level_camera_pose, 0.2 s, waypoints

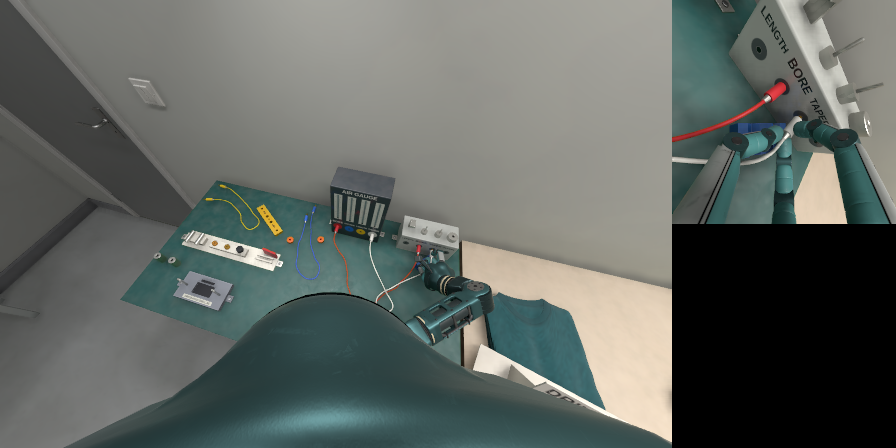R 345 745 339, 21 59 78, 93 -37 4, 9, tips 0 -10 153, 19 11 152, -6 3 153. Base. Camera 1598, 0 83 55, 100 0 0
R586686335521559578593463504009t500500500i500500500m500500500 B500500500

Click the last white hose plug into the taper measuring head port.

R587687337520558579593463504000t500518490i478487488m521488484
